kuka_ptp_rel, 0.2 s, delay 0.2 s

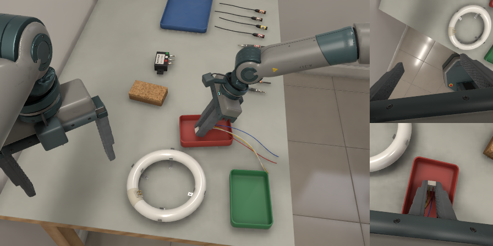R joints 93 16 -115 73 -71 44 -18, 747 7 25, 16 39 -91, 92 -38 0, 18. L joints 121 52 -106 93 109 -98 40, 602 367 314, 0 0 -100, 0 -100 0, 128. Torso joints 658. Camera 254 350 818, 53 -31 -79, -50 -87 1

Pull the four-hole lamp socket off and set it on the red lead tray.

R: PTP_REL {A1 0.22, A2 0.11, A3 0.00, A4 0.26, A5 0.01, A6 0.06, A7 0.15}
R: GRIP(32.7)
